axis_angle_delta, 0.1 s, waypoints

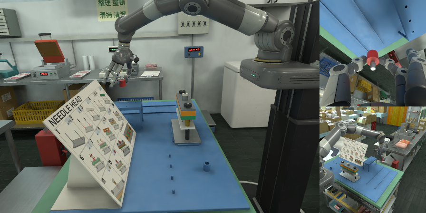R 756 -200 208, 18 -13 -98, 63 78 1, 29, tips 0 -27 175, 30 99 175, 0 25 178, -30 99 175. Base. Camera 541 902 458, 1 -94 -35, -100 0 -3

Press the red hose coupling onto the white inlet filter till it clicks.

position: -8.0 6.0 4.0; rotation: 0.00 0.08 -1.00 10.8; gripper: 1.5; thumb: 0.0 1.7 -0.6; index: 0.0 0.0 0.0; middle: 0.0 -2.6 -1.0; ring: 0.0 0.0 0.0
base: 0.0 0.0 0.0
